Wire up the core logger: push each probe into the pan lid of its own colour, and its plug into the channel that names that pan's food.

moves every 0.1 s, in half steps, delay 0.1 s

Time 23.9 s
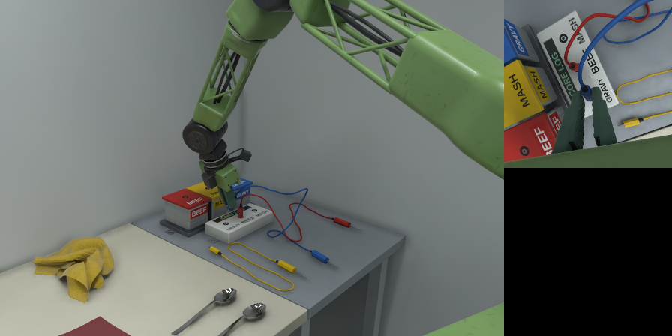C520 R490647577531591529562504422012e512501499

R492510501520484470500
R494508498521484473500
R494510498520484477500
R496508499516488482500
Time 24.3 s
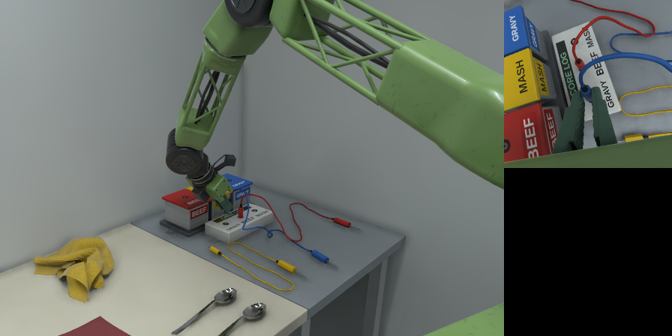C520 R488649577544577546572501430012e503507495

R498504499510492488500
R500502500505496494500
R500500500503498497500
hold
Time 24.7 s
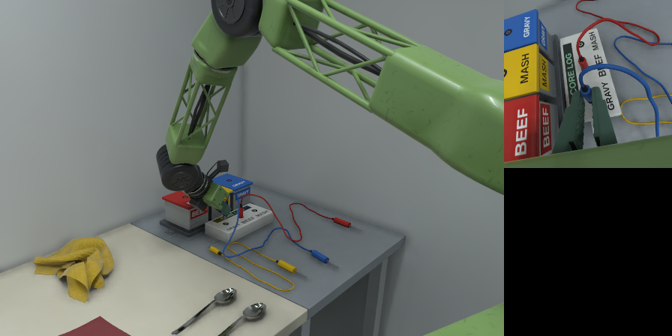C520 R488650577547571553575500434012e500509494

hold
hold
hold
hold
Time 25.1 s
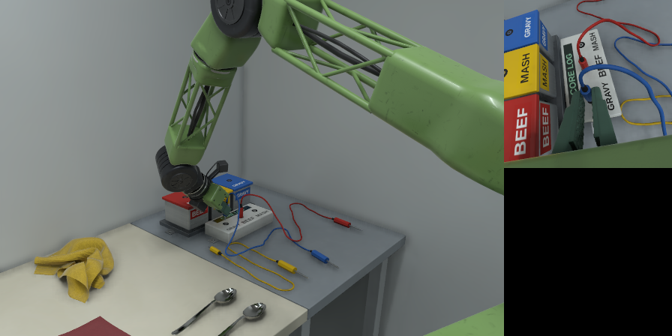C520 R488650577547570554575500434012e500509494

hold
hold
hold
hold
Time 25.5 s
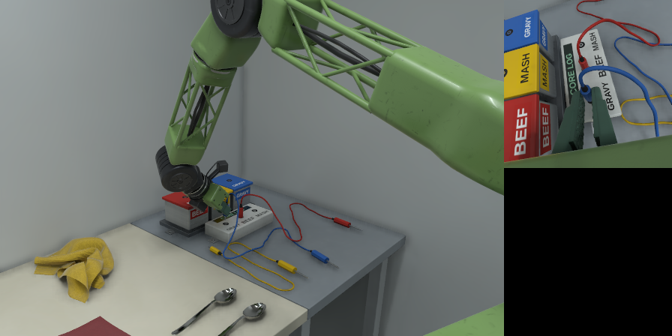C520 R488650577547570554575500434012e500509494

hold
R503506503
R503512505
R503512505
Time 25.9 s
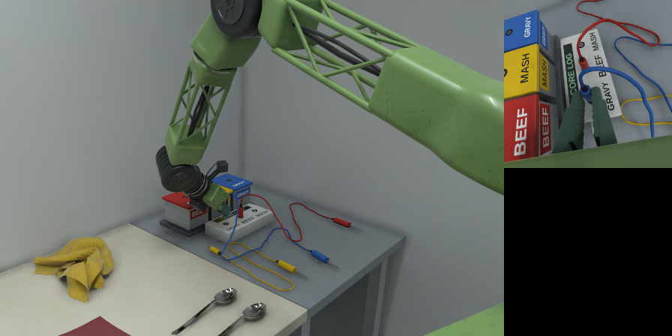C520 R488651577547570554575500434012e500511495

R502508501
R500510500
R500516500
hold
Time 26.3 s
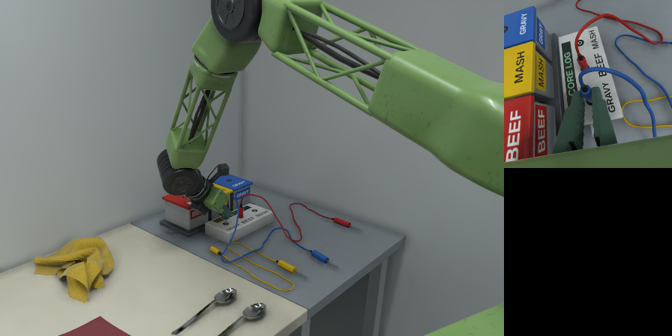C520 R488653578547570554575500434012e500513495

hold
hold
R497510497
R495518493
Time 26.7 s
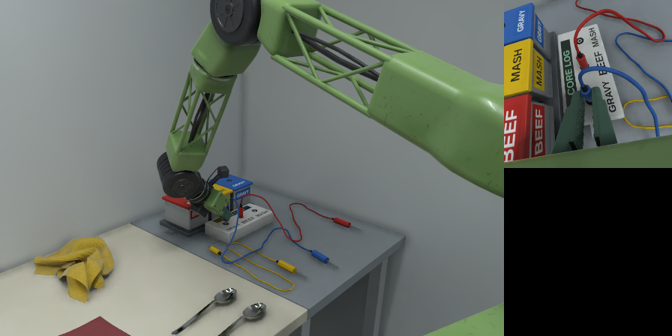C520 R488654578547570554575500434012e500513495

R495524496
R498524499
R502522501
R502518501
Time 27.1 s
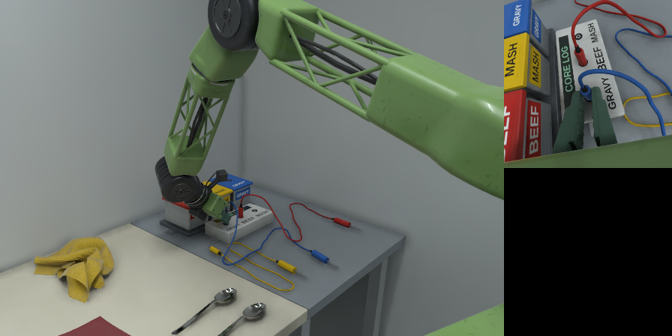C520 R488656577548569554575500434012e499516495

hold
R500516500
R500508500
R498500499
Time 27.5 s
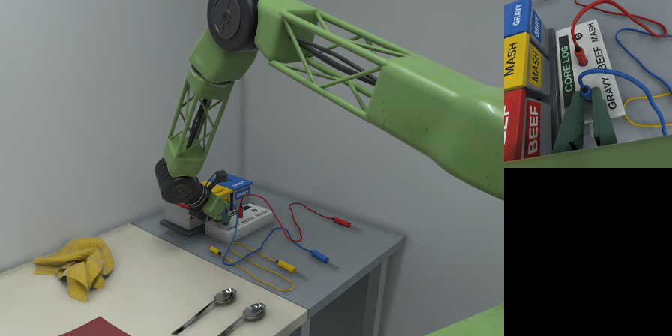C520 R488656577548569554575500434012e499516495

R498498499
hold
hold
R500496500500500500515
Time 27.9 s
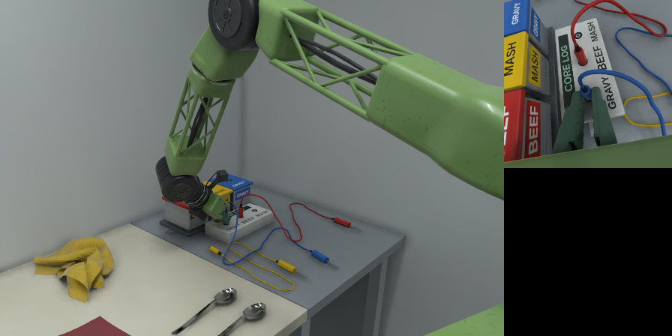C520 R488656577547570554575500434012e499515495

hold
hold
hold
R494494492499500502500
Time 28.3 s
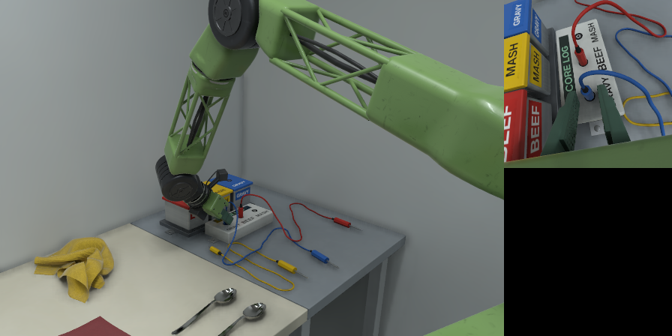C520 R487656577547570554575500434028e499514495

R486478480496502505500
R481470473491506511500
R481472473483512517500
R484478476478514523500
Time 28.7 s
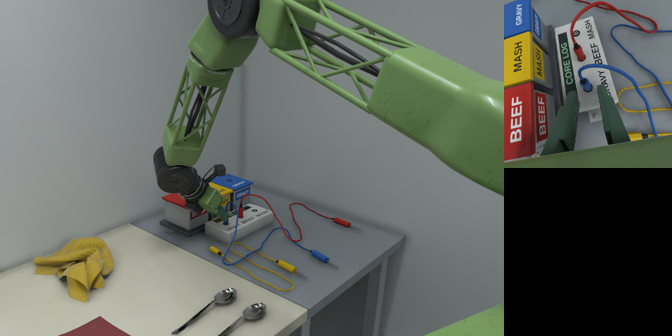C520 R484651573545575549573501432028e499509493

R487484478477514527500
R490486481478514529500
R490488484478516529500
R490488487480516530500
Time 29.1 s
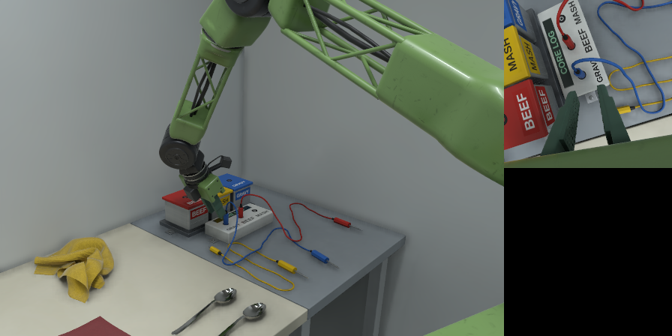C520 R482648568533589531565502424028e505501494

R490488487481514531500
R492488485481516531500
R490486487483516533500
R490488487485516532500
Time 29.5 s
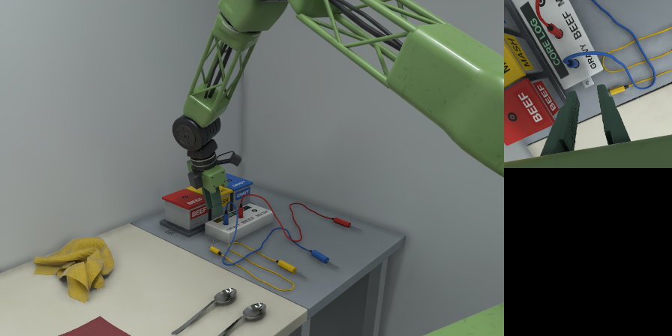C520 R480645565515598516555505417028e513494496

R493490486487518531500
R493490486487520531500
R495490488488522532500
R496494486490522531503
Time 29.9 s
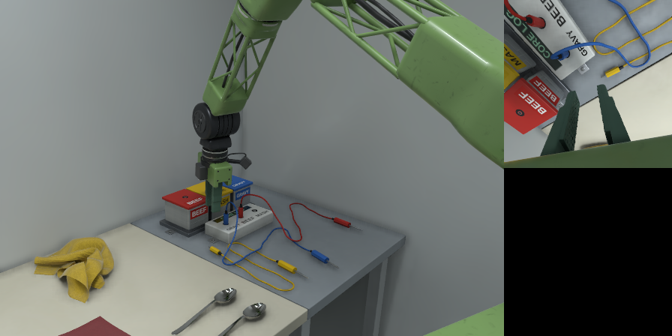C520 R478643562494600506542508410028e520489499

R496496486489522528503
R498496487488522526500
R499496486488524526500
R500498487489526525500
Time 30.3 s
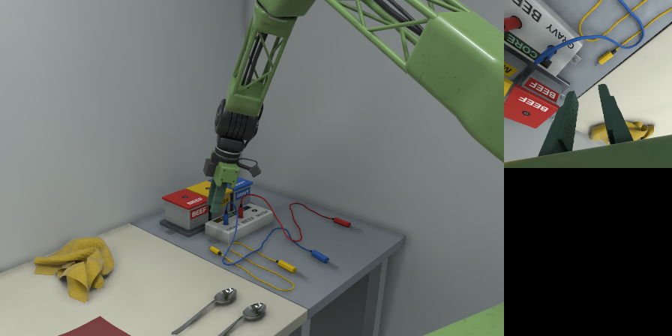C520 R477642559474597501525507403031e527486502

R500500487489526525500
R499500489489526525500
R502502489490526523503
R503504487492526525500
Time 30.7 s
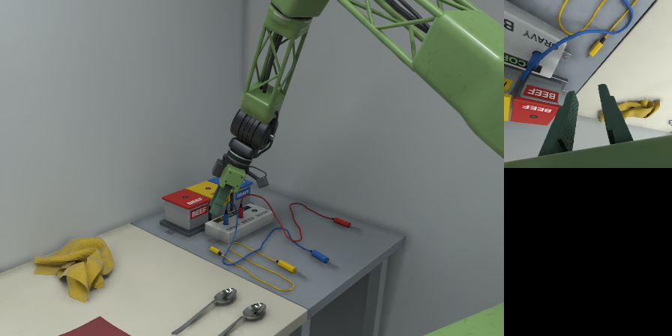C520 R477641556457591500505502400031e532485504

R502504489493526523500
R503506490495528522500
R505506491496528520500
R508506494499528520503
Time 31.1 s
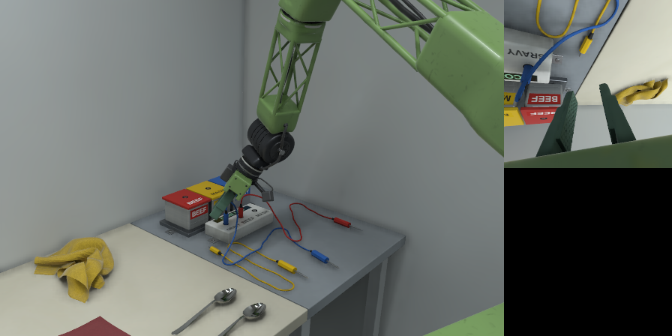C520 R478643554444582506485497401034e536485506

R508506494500530518500
R508510494503532515500
R510510495505530512500
R512510495511530509500
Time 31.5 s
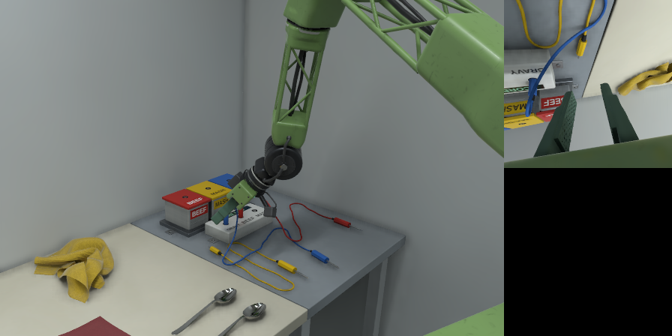C520 R480644552437575520464494407037e537487508

R514510496512528505500
R510508498509522502503
R506506500506514500500
hold
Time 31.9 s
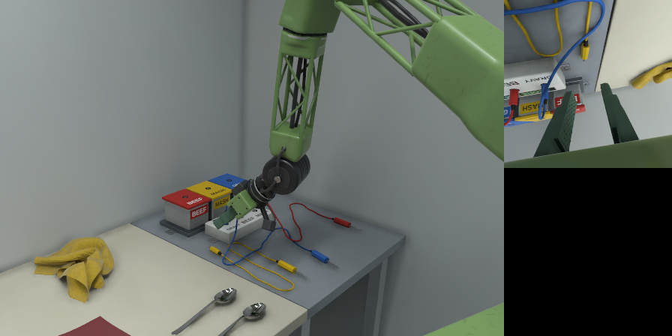C520 R483646552439571536448499415039e533488507

hold
hold
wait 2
R493522499500502500496
R484548500500502500491
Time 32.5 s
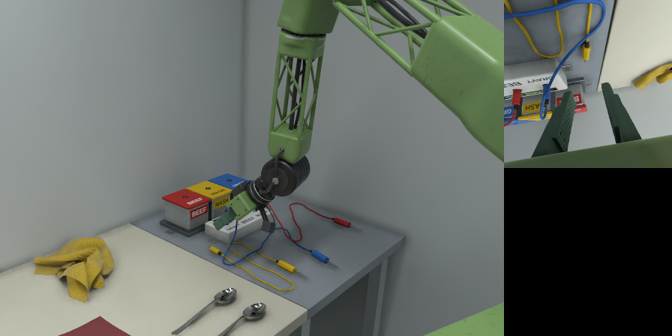C520 R483646552440571537447500415040e532488506

R477570502
R477574502500502500490
R486566501
R492550501
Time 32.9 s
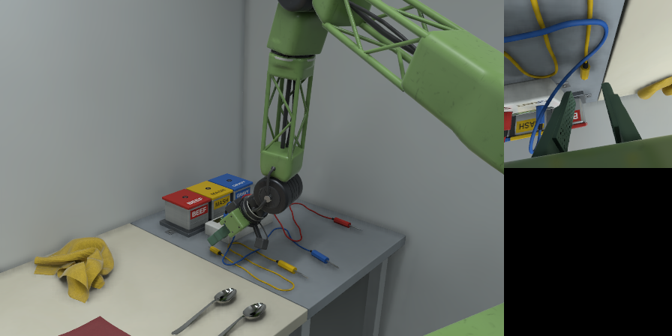C520 R479659552441571538446500416040e527501509

R498524499
hold
hold
R500500500500500500493
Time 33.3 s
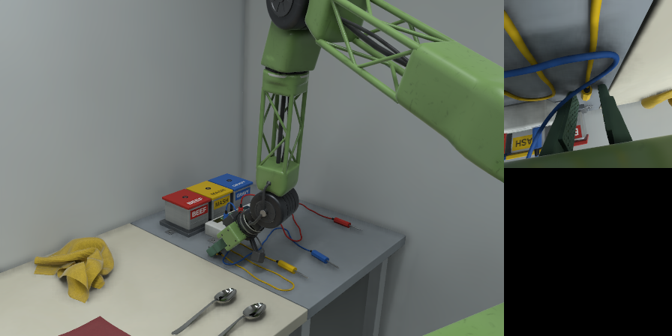C520 R478666552441571538445500416030e525507511

hold
hold
R500500500
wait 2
R500500500500500500477
hold
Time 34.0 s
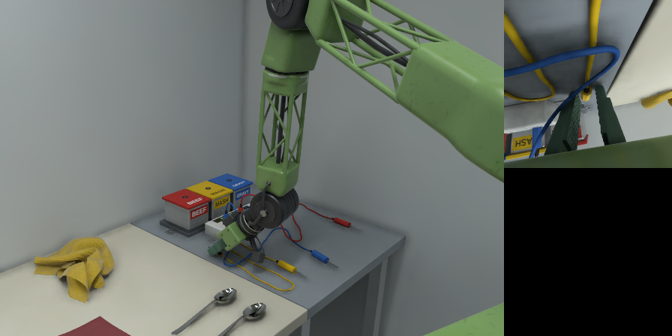C520 R478666552441571538445500416023e525507511

hold
hold
hold
hold
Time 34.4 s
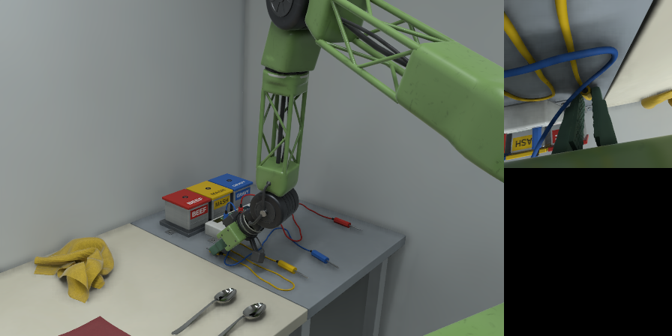C520 R478666552441571538445500416012e525507511

hold
hold
R505482504504496498500
R506460508508490497500
R510436513514486493500
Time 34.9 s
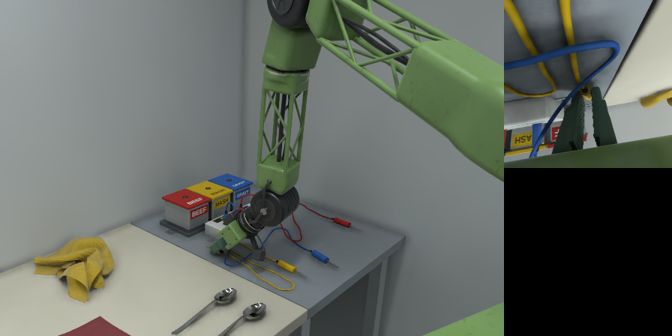C520 R478664552441571539447502415012e525506511

R513422516518482492500
R513410519519480490500
R513408519519480490500
R511416518518482492500
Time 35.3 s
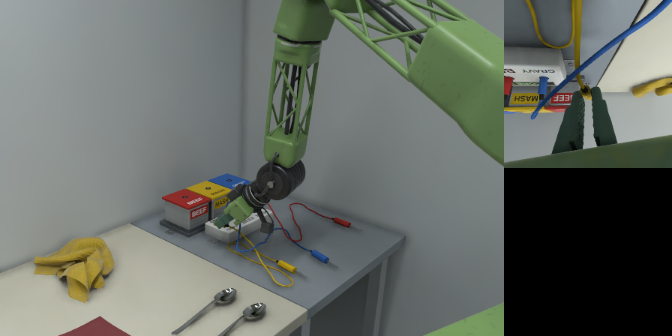C520 R481646556440569540460517410012e531492507

R510428513519480490500
R506456508530468481500
R502486504542454473500
R499502502549446468500
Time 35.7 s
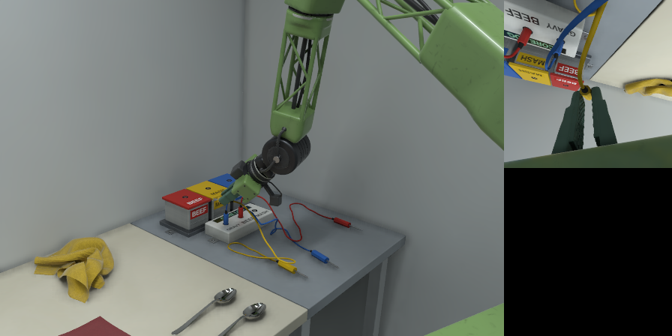C520 R482634558439568541482538409012e536480503

R500502500549444468500
R500498500549444468500
R500500500550446466500
R500502500550446466500
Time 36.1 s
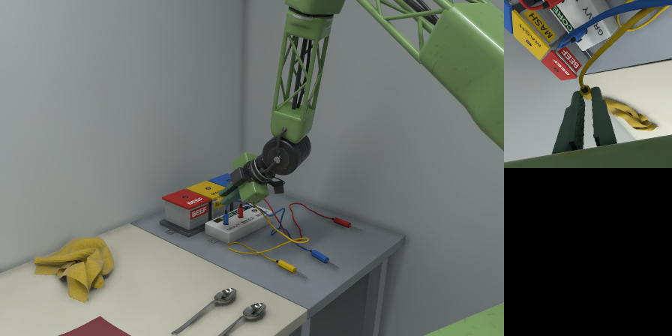C520 R482634559439568541529567431012e537480503

R500500500548444465500
R500500500548444465500
R500500500549444468500
R500500500549444468500
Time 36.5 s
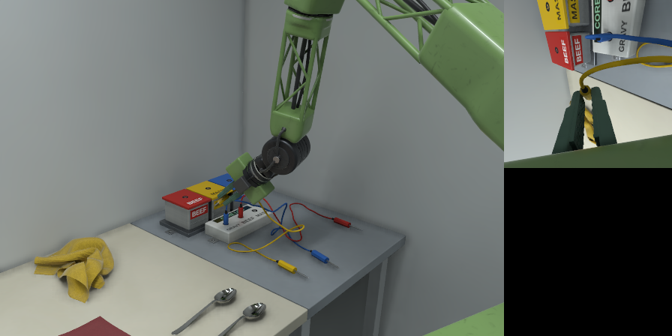C520 R482634558439568541566572478012e536480503

R500500500550446466500
R500500500550446466500
R507500514540454471500
R523498541527472481500
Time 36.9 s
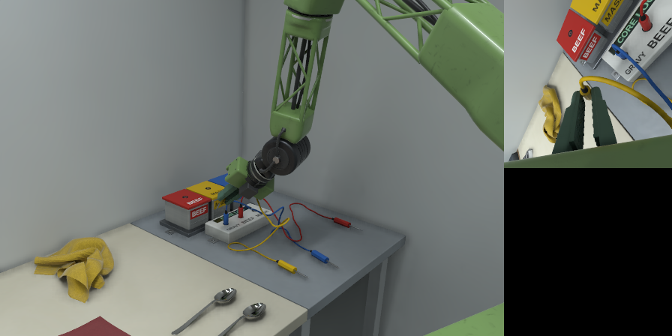C520 R482634559439568541579552531012e536480503

R536496562520484489500
R543496576520488489500
R544498580522488487500
R546496582522488487500
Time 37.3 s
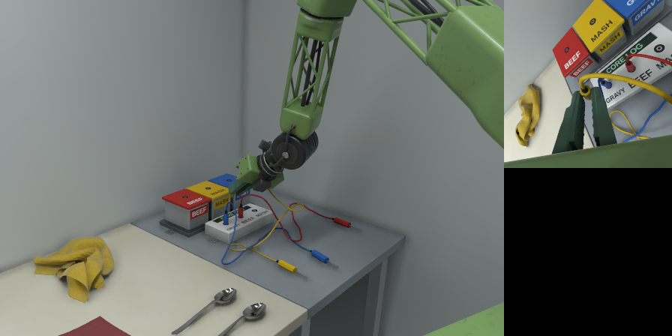C520 R491633575441567545579535551012e545482509

R546498582520488486500
R544504577519486484500
R539516571520486483500
R533534560518484482500
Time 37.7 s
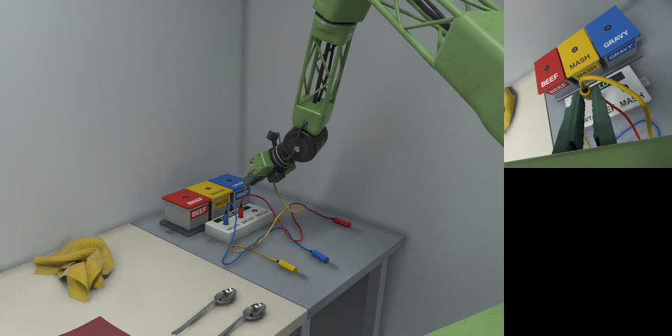C520 R500635591444567548575518563012e553487515

R523550546514482483500
R518562531512482484500
R511558518509486487500
R505548507506490490500
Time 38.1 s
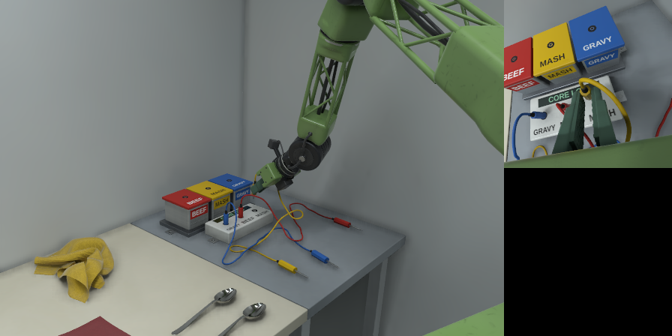C520 R504647599446569547568503573012e555498521

R502530504504494493500
hold
R500502500
hold
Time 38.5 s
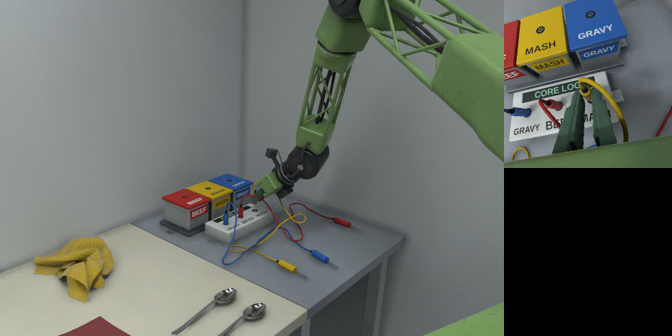C520 R504650599447570547566500575012e555501522

hold
R499506502
R499514502
R499520502
R500520500
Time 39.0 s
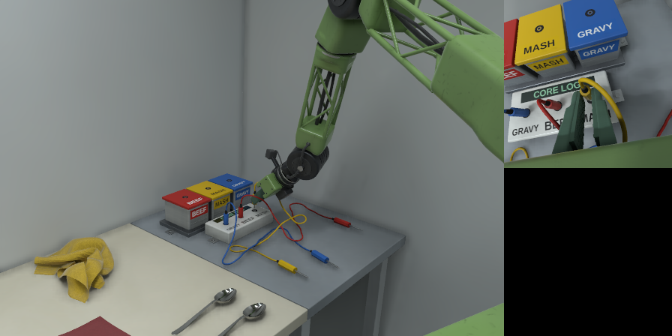C520 R504652599447570547566500575012e554503523

R501518498
R501520498
R500522500
R500524500
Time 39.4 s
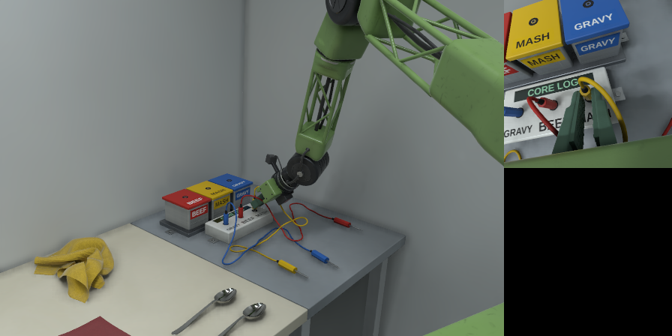C520 R504655600446570548566500575012e554506524

R499526502
R499526502
hold
hold
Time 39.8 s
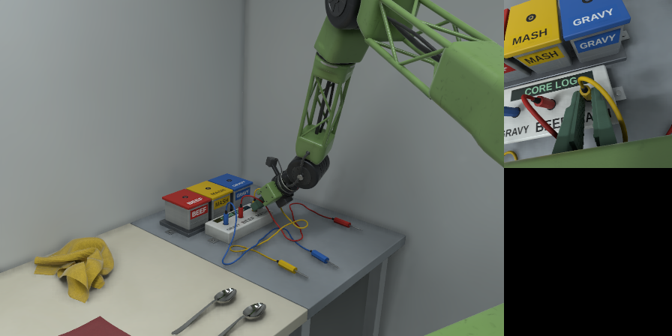C520 R504657600446569548566500575012e554507525

R500508500
R501500498
R501498498
hold
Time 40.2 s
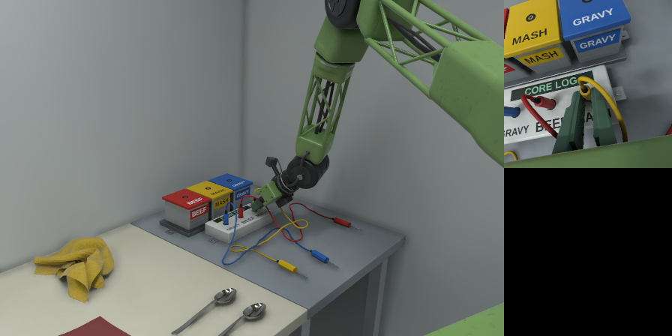C520 R504657599446570548566500575012e554507524

hold
R501498498498500499516
hold
hold
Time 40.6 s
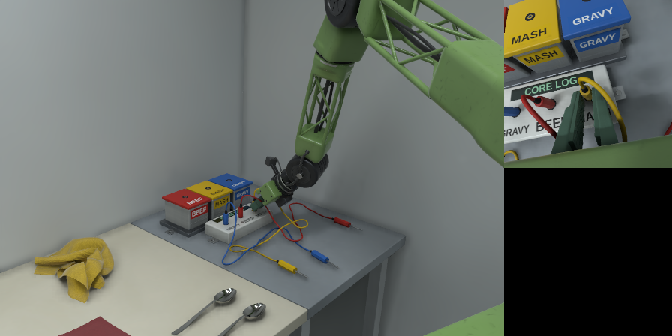C520 R505657599447570547566500575018e554507524

hold
R505490494
R516474485499498502500
R523458470493496508500
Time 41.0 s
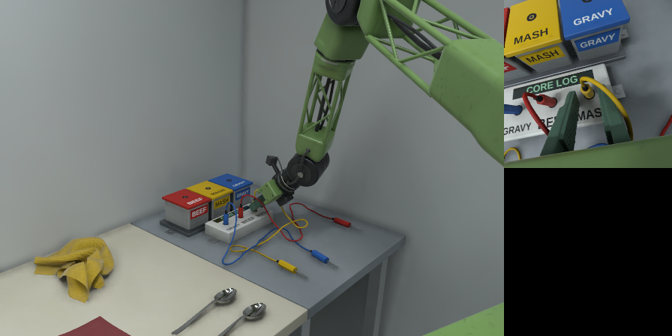C520 R505655598447571547566500575028e554505524

R525450456486494517500
R518448452479492521500
R509454452475490523500
R504464456470490522500
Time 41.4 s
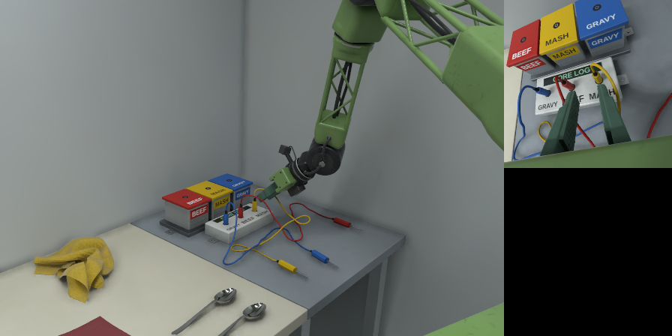C520 R510644590437568536562516577028e562496522

R502470454467488520500
R502474454467486514500
R502478452465484510500
R502482449465484507500
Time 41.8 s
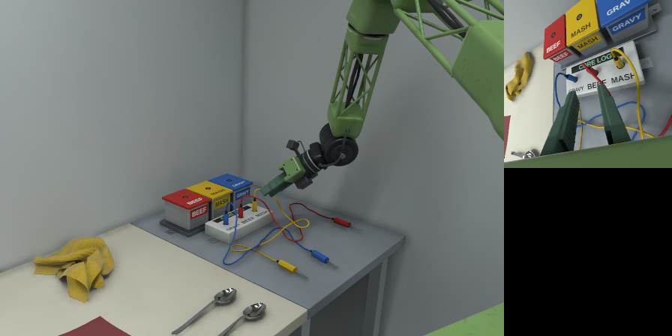C520 R510638580426566515552540575028e569492522

R502486449465484501500
R503492450466484497500
R503496450466484494500
R503498450467484490500
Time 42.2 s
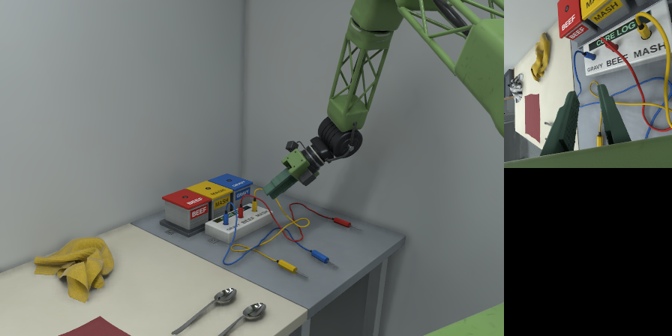C520 R511635568426566487543561567028e571491523

R503498453468482485500
R505500451470482482500
R505504454473484479500
R507506456475486476500
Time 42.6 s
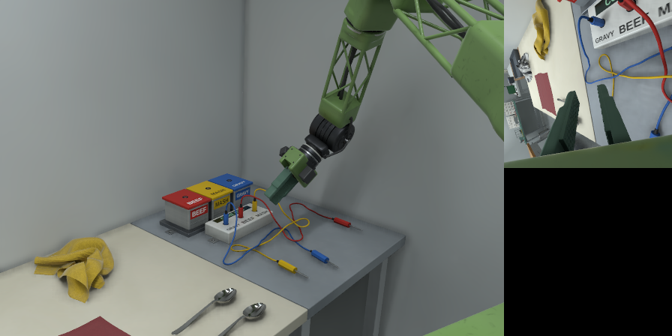C520 R512635559436569466543568559028e568492522

R508508460478486473500
R508508462478486470500
R507510464481486470500
R509510465484486470503
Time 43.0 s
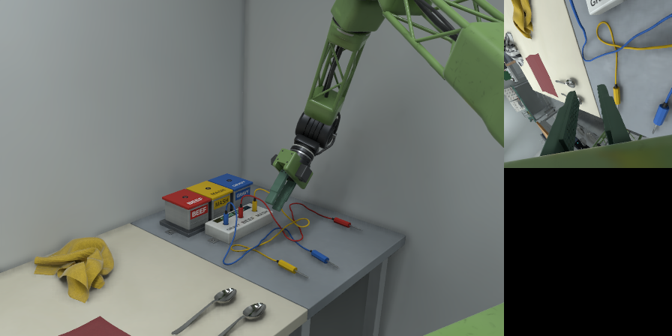C520 R514636550455573449552568552028e562493521

R510510467485486469500
R509512471487486466500
R511514472490488465500
R511512472493488465500
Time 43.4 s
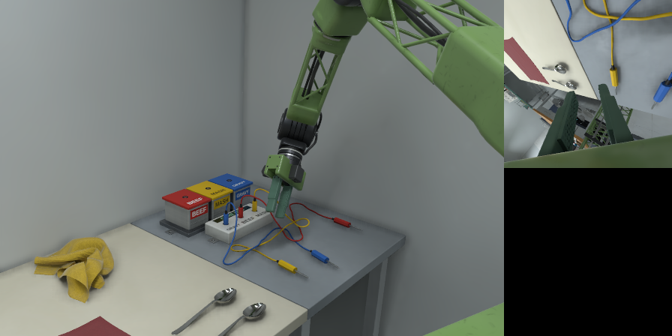C520 R516639543479576438562559551031e554496520

R511510475493488465500
R510512477494490464503
R511514478497490463500
R510512479499488465504
